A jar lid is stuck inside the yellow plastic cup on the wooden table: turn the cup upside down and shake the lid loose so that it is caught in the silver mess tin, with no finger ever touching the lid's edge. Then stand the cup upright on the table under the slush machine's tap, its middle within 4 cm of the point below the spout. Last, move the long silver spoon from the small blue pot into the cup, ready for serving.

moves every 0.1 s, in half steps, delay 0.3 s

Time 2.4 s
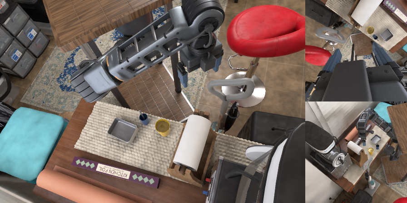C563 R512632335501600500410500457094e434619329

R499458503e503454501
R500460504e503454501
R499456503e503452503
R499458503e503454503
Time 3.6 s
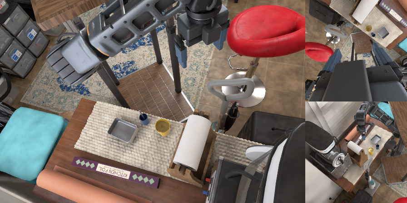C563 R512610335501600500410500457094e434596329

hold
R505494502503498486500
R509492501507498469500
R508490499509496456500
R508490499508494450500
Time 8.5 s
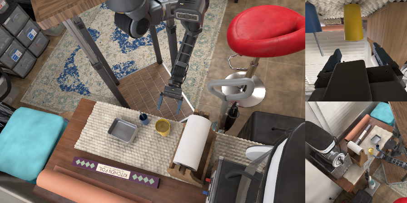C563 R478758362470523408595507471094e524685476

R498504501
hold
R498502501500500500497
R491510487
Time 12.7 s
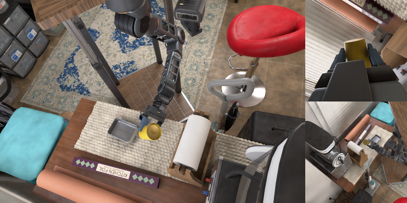C563 R448731320451519415565573478065e488731457

R436456484529516553500e470530439
R434460491532518554500
R434466500533522552500
R433470509534524549500
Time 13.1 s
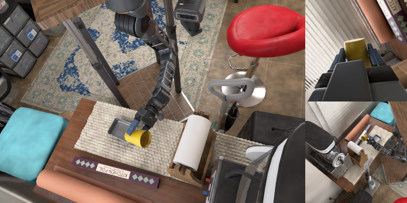C563 R435719314438512423528596492065e480738444

R432478518535528547500
R433482526536530544500
R436488533537532539500
R438490539538536537500
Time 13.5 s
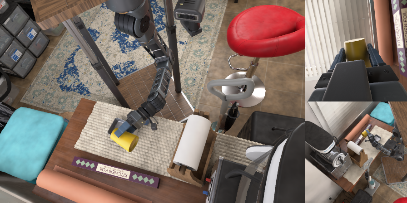C563 R421712315423503436491598516065e475742435

R444492545540538536500
R450494549539538534500
R459496550537540531500
R466496550539542528500
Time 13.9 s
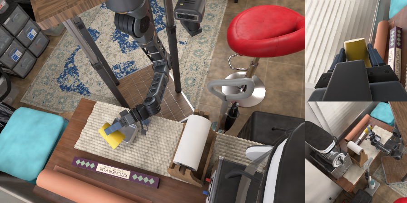C563 R408709322410494457472584547065e473743431

R478494549540542525500
R486492548540544525500
R501490542540544525500
R512486538542544525500
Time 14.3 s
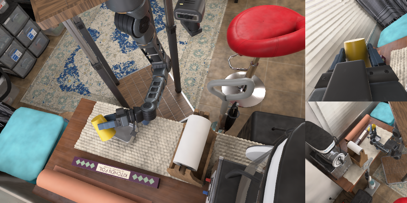C563 R400708332404482481474559577065e471744428

R525482531543544522500
R535478525540544521500
R541478517535538519500
R540478508529530514500
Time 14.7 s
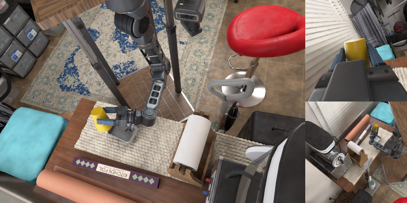C563 R401705340406466504494528596065e469745424

R525486503518518508500
hold
R499500503
hold
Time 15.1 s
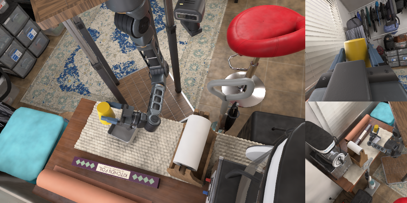C563 R410700343414452517517504598065e467745421

hold
hold
hold
R497504503
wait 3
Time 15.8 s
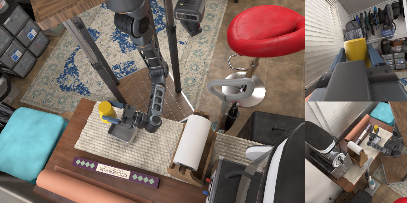C563 R410700343414452517518504598065e467745421

R480642503500514461500e502500484
R470736505500522434500
R494548502501506485500
R516334498500486539500
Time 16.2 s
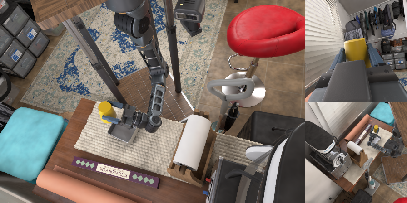C563 R408711343410461521522502598065e468745420

R504454505499496509500
R484660508499514460500
R496544501501504491500e502502495
R516338498501488540500e507500508
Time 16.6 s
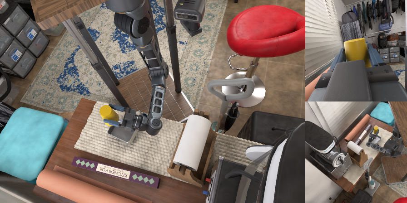C563 R408711343409464522523501597065e467745420

R504456505499498509500e503498503
R483660506499514460500e492500486
R496542501501502491500e499500498
R517336500499486541500e504500511
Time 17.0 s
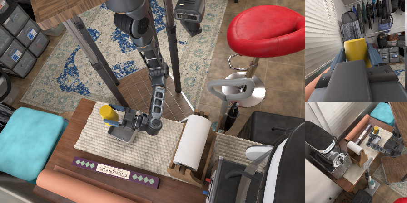C563 R408712343409464522523501597065e468745419

R504452505499496509500
R483660506499514460500
R496542501501504491500
R517340500501488540500
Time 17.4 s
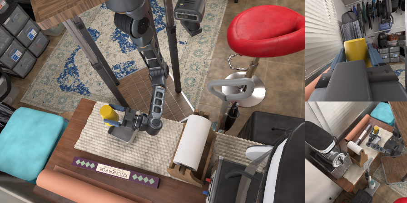C563 R408712343409464522523502597065e468745419

R504456505499496509500
R483656506500514461500e499500485
R494540502501504491500
R517336500501486540500
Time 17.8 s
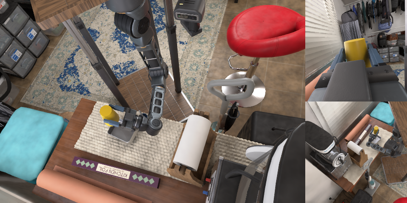C563 R408712343409464522523502597065e467745419

R506454504499496509500
R483660506499514460500
R496542501501504491500
R517338500501486540500
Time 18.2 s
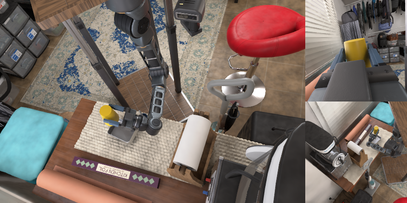C563 R408712343409464522523501597065e467745419

R504458505499496509500e508500503
R483658506500514461500e499502485
R496542501501504491500e500500496
R517336500501486540500e504498511
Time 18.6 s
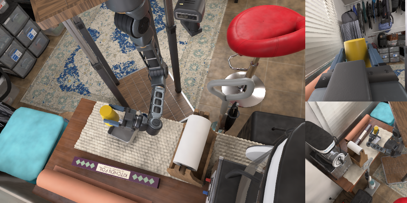C563 R408711343409464522523502597065e467745419

R504454505499496509500e501500504
R483660506499514460500e492502484
R496544501501504491500e498500494
R517336500501486540500e504498511
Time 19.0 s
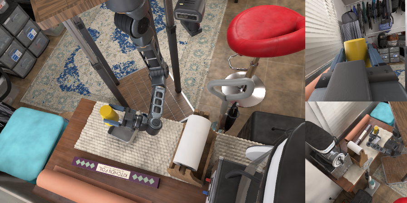C563 R408711343409464522523501597065e467745419

R504454505499496509500e503500503
R483658506499514460500e494502485
R496544501501504491500
R517336500499488541500
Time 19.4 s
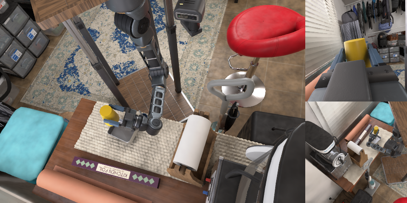C563 R408711343409464522523502597065e467745419

R504454505499496509500
R483660506501514459500
R496542501501504491500
R517336500499486543500e508498510
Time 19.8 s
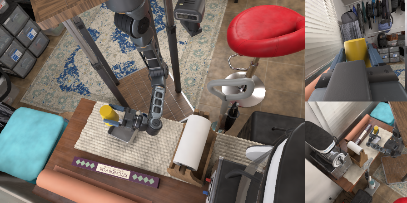C563 R408712343409464522523502597065e467745419

R504456505499496509500e508498505
R483656506499514460500e497500486
R496542501501504491500
R517340500501486540500
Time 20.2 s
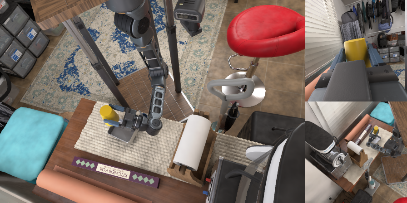C563 R408712343409464522523502597065e467745419

R504458505499496509500
R483656506500514461500
R496542501501504491500
R517338500501486540500
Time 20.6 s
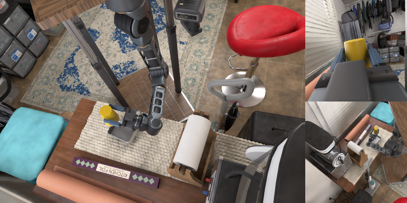C563 R408712343409464522523502597065e467745419

R504454505499496509500e508500503
R483656506499514460500e498502484
R496542501501504491500e500500496
R519310499499484548500e504498511
